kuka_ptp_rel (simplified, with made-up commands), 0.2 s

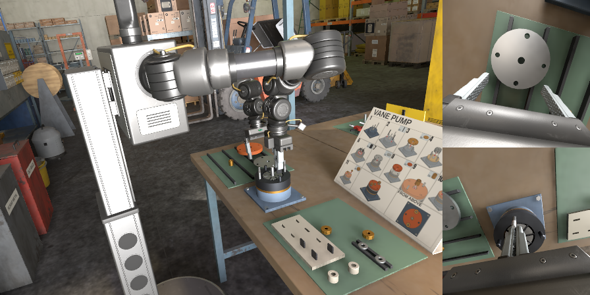R joints 94 31 -116 121 -67 -9 3, 424 -218 109, 0 0 -100, -11 -99 0, 3. L joints 85 10 -117 83 -49 3 68, 525 44 40, -2 -24 -97, -100 10 0, 110. Torso joints 836. Base. Camera -148 -1005 575, 39 85 -37, 89 -45 -11

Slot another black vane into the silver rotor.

R: PTP_REL {A1 -1.20, A2 -0.16, A3 -0.27, A4 -1.05, A5 0.48, A6 -0.92, A7 -0.89}
R: GRIP(0.0)
